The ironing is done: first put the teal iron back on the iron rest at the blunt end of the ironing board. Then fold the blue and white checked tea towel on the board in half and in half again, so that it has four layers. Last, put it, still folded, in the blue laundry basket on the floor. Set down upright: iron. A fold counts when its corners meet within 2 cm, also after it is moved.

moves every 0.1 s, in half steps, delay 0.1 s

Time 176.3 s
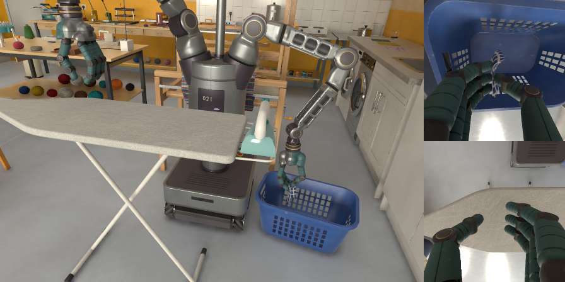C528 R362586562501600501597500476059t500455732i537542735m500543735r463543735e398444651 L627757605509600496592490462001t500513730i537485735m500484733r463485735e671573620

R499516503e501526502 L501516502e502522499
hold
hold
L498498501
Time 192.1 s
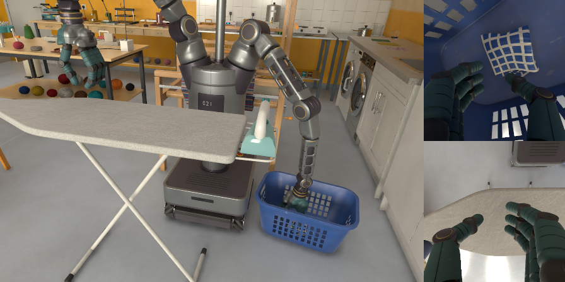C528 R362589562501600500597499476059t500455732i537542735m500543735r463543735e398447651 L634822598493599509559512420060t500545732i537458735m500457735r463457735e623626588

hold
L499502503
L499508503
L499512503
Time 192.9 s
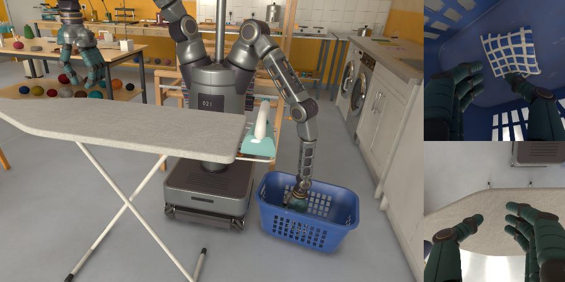C528 R362589562501600501597499476059t500455732i537542735m500543735r463543735e398447651 L634825599493599509559512420060t500545732i537458735m500457735r463457735e620629589

hold
L498498501
hold
hold
L500498500
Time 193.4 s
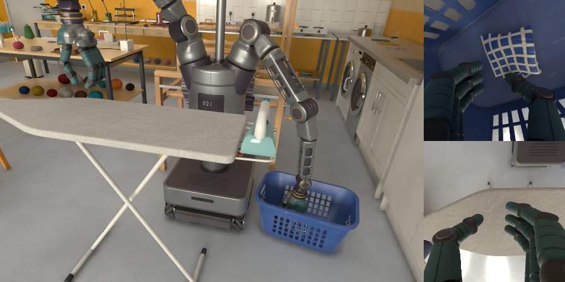C528 R362589562501600501597499476059t500455732i537542735m500543735r463543735e398447651 L633825599493599509559512420060t500545732i537458735m500457735r463457735e620629590

hold
L500500500
hold
hold
hold
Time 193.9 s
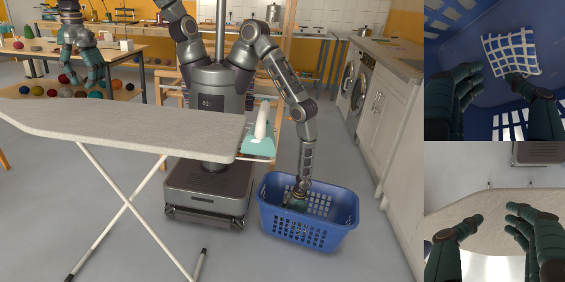C528 R362589562501600501597499476059t500455732i537542735m500543735r463543735e398447651 L633825599493599509559512420060t500545732i537458735m500457735r463457735e620629590

hold
hold
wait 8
L500500500
hold
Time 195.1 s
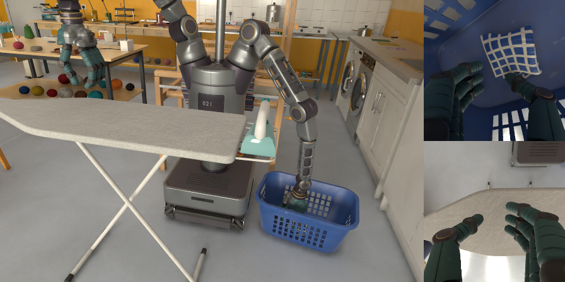C528 R362589562501600501597499476059t500455732i537542735m500543735r463543735e398447651 L633825598493599509559512420059t500545732i537458735m500457735r463457735e620629590

L498498501
Lt500501500
hold
hold
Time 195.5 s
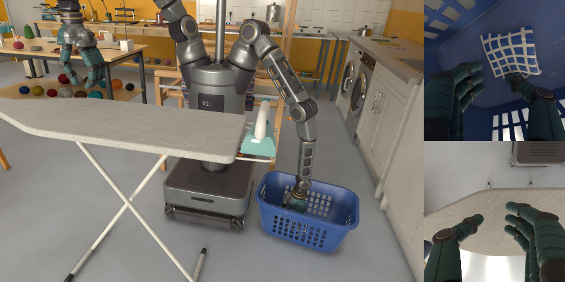C528 R362589562501600501597499476059t500455732i537542735m500543735r463543735e398447651 L633825598493599509559511420059t500545732i537458735m500457735r463457735e620629590

hold
L503498496
L504498491501502502500
L504496487
L504496487
L505498488
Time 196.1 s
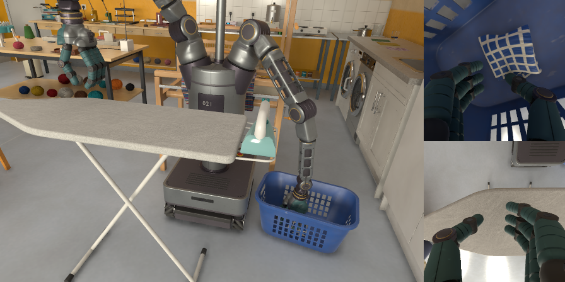C528 R362589562501600500597499476059t500455732i537542735m500543735r463543735e398447651 L634825597493599510558512420059t500545732i537458735m500457735r463457735e619630589

L503498489
L503498492
L500498496t500502500
hold
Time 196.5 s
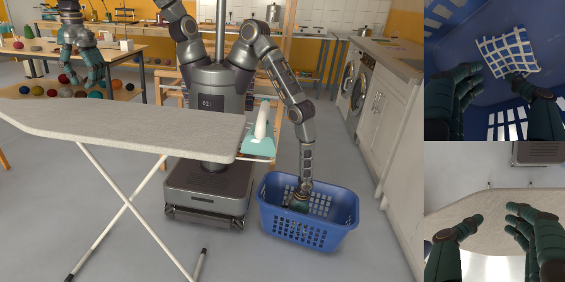C528 R362589562501600500597499476059t500455732i537542735m500543735r463543735e398447651 L635825595492599510558512420059t500545732i537458735m500457735r463457735e616630588

hold
hold
L501480502
L502464499
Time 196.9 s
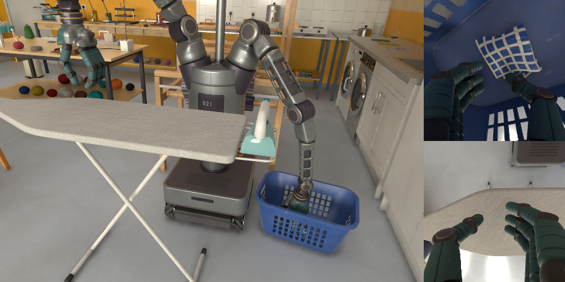C528 R362589562501600501597499476059t500455732i537542735m500543735r463543735e398447651 L634825595493599510558512420060t500546732i537458735m500457735r463457735e617629587

L503460489496506502500t500500501
L502472481496512505500t500499500
L504484478493516504500t500499500
L505492475491518505500
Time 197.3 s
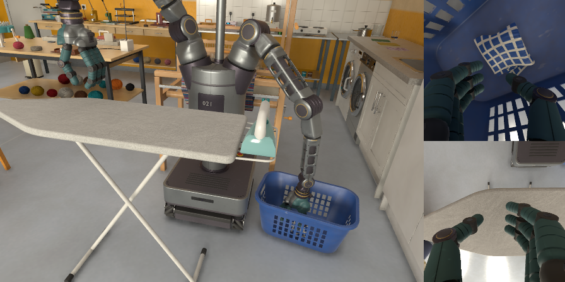C528 R362589562501600501597499476059t500455732i537542735m500543735r463543735e398447651 L635819591493599507552510415060t500546732i537458735m500457735r463457735e625622586

L504494478490518503500
L504494473488518504500
L504494473488516504500
L506496472488516504500
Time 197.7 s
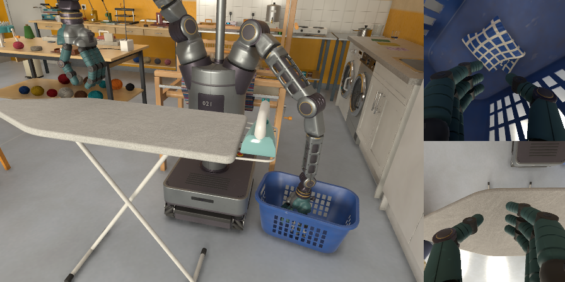C528 R362589562501600501597499476059t500455732i537542735m500543735r463543735e398447651 L636818586492600502541505409060t500546732i537458735m500457735r463457735e629621590

L504496478490514503500
L502496483493512504500
L502496490495506503500
hold
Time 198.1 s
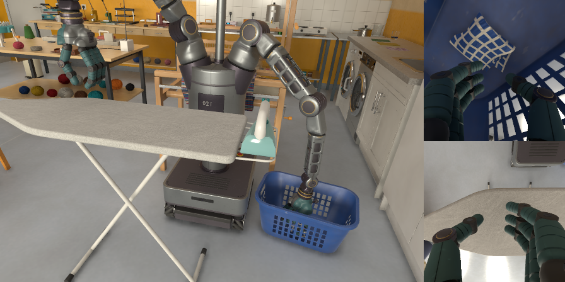C528 R362589562501600501597499476059t500455732i537542735m500543735r463543735e398447651 L637818582490599498533501406060t500546732i537458735m500457735r463457735e631622592

L500498500
hold
hold
hold
Lt500486500i500509501m500504500r500508501
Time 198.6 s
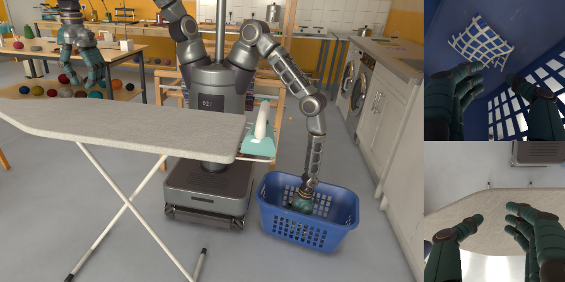C528 R362589562501600501597500476059t500455732i537542735m500543735r463543735e398447651 L637818582490599497533501406060t500546732i537458735m500457735r463457735e632622593

Lt500490503i500515497r500515497
Lt500489502i500515496r500515496
Lt500487501i500515496r500515496
Lt500485499i500514495r500514495
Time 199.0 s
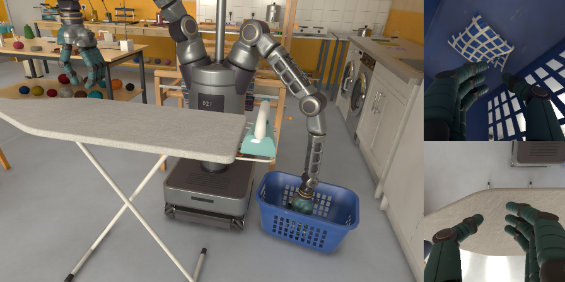C528 R362589562501600501597500476059t500455732i537542735m500543735r463543735e398447651 L637818582490599497533501406045t500535734i537473732m500461735r463472732e632622593

Lt500485498i500514495r500514495
Li500514494r500514494
Lt500495499i500513494r500513494
Li500513494r500513494
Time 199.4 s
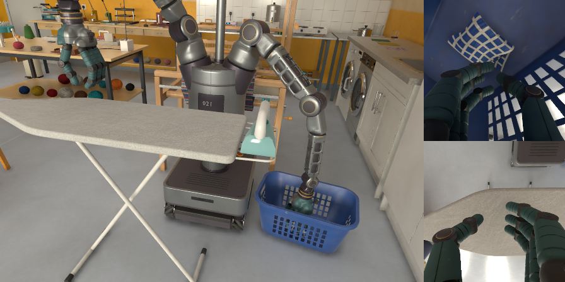C528 R362589562501600501597500476059t500455732i537542735m500543735r463543735e398447651 L637818582490599497533501406030t500519732i537490726m500461735r463489725e632622593

Li500513493r500513493
Li500512493r500512493
Li500512492r500512492
Li500512492r500512492
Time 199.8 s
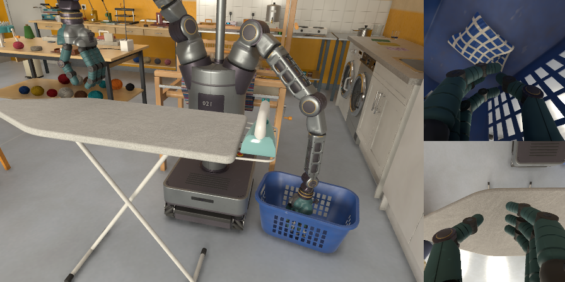C528 R362589562501600501597500476059t500455732i537542735m500543735r463543735e398447651 L637818582490599497533501406029t500518732i537508716m500461735r463507716e632622593

L499504498499502498500i500511492r500511492
L500518496501506497500i500511491r500511491
L499528494501508497500i500508492r500509492
L500526491501506497500i500506494r500507493
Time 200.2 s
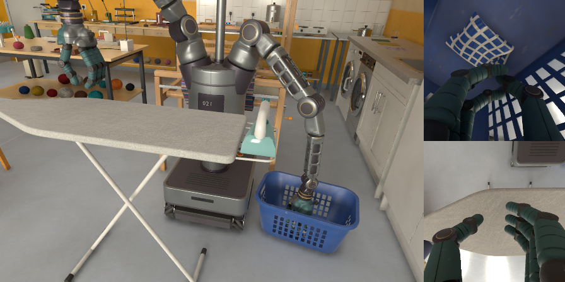C528 R362589562501600500597500476059t500455732i537542735m500543735r463543735e398447651 L637821581490599498531501405029t500518732i537520706m500461735r463519706e630624593

L501520497499504498500i500503495r500504494
L499518498499502498500i500502495r500503495
L500512500i500502495r500502495
Li500502495r500502495
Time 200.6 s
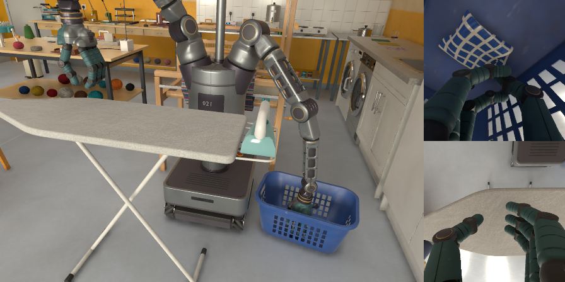C528 R362589562501600501597500476059t500455732i537542735m500543735r463543735e398447651 L637826581490600498528501404029t500518732i537524699m500461735r463525699e622630594

L502498499i500502495r500501495
L501498502i500501495r500501495
Li500501495r500501496
hold
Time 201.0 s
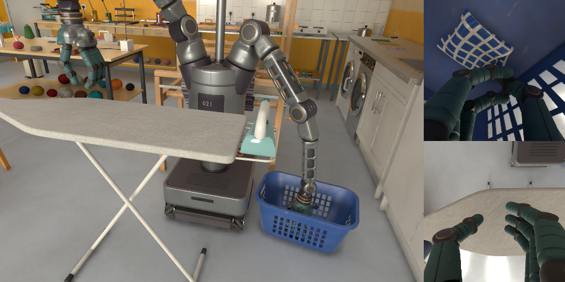C528 R362589562501600501597499476059t500455732i537542735m500543735r463543735e398447651 L637826580491600498529501404029t500518732i537527691m500461735r463527691e621632594

L498498501
L498500501
L498502501
hold
L500500500
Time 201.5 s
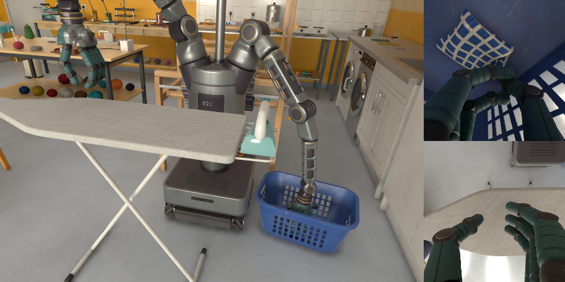C528 R362589562501600501597499476059t500455732i537542735m500543735r463543735e398447651 L637827581491600498529501404028t500518732i537527690m500461735r463527691e620632595

L500502500
hold
Lt500501501
Lt500503501
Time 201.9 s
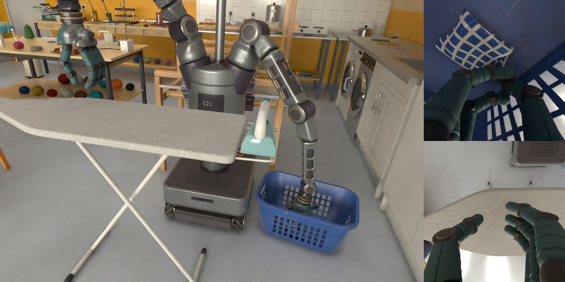C528 R362590562501600500597499476059t500455732i537542735m500543735r463543735e398447651 L637827580491600498529500404027t500516731i537527690m500461735r463527691e620633595

Lt500504502
Lt500505502
L499500503497500499500t500506503
L497500504492500497500t500507503
L497500504490500498500t500508503
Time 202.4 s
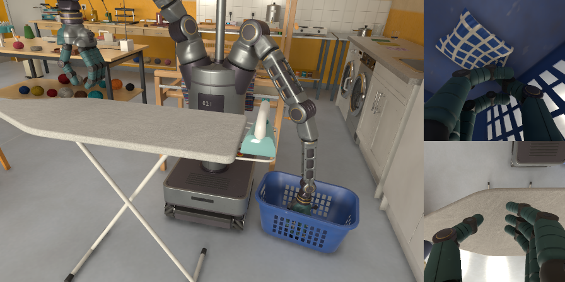C528 R362590562501600501597499476059t500455732i537542735m500543735r463543735e398447651 L637827581493600496529498404028t500518732i537527690m500462735r463527691e623632596

R501496502 L498500501
Lt500505502m500498501
L499500498t500501500m500497501
Lt500497499m500496501
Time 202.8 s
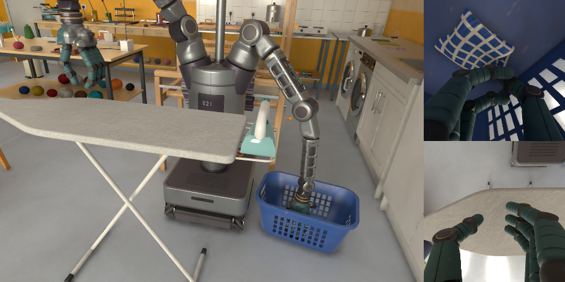C528 R362589562501600500597499476059t500455732i537542735m500543735r463543735e398447651 L637827581493600494528496404031t500522733i537527690m500462734r463527691e625631599

L500500500t500494497m500495501
Lt500492497
Lt500497499m500495502
Lt500501500m500495502
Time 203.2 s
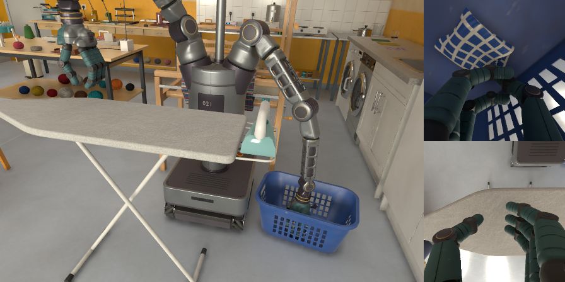C528 R362589562501600501597499476059t500455732i537542735m500543735r463543735e398447651 L637827581493600494529496404026t500516731i537527690m500461734r463527691e625631599

Lt500502501
Lt500502501m500496502
hold
L498502501m500497501
Lm500498501
Lm500499500
Lm500499500
hold
L499502498m500499500
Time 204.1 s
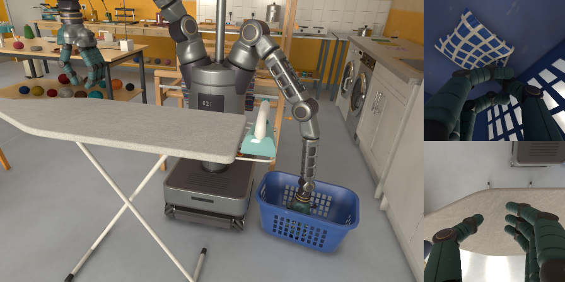C528 R362589562501600501597499476059t500455732i537542735m500543735r463543735e398447651 L637827581493600494528496404028t500518732i537527690m500461734r463527691e625631599

Lm500500501
hold
Lm500505501
Lm500506502
Lm500506502
